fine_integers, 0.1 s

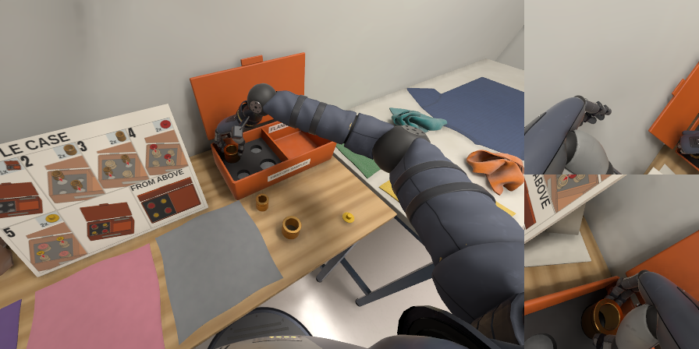R 621 19 930, 4 -2 -100, 52 85 0, 40, tips 17 17 125, 24 73 126, 8 71 125, -10 43 56, -22 42 50. L 599 114 1399, 0 0 -100, -100 0 0, 96, tips 15 12 123, 21 -106 124, 4 -106 125, -13 -107 122, -28 -104 102. Base. Head -8 50. Camera 126 -11 1384, 64 -9 -77, -14 -99 0
62052,1881,93009,8393,29763,-147,4016,1706,1727,12465,2448,7340,12561,758,7145,12544,-1001,4254,5568,-2188,4185,5048,59902,11382,139879,-22214,22208,2,9600,1507,1200,12308,2108,-10565,12424,398,-10618,12530,-1253,-10691,12154,-2813,-10436,10222,0,0,0,-1385,8740

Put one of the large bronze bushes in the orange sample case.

62169,1962,92746,8420,29776,-264,2509,2121,6242,10752,2164,4993,11858,565,5242,11828,-1051,4207,5617,-2152,4185,5047,59972,11409,139845,-22217,22213,3,9600,1507,1200,12309,2108,-10565,12424,398,-10618,12530,-1253,-10691,12154,-2813,-10436,10222,4,-1,3,-1376,8733
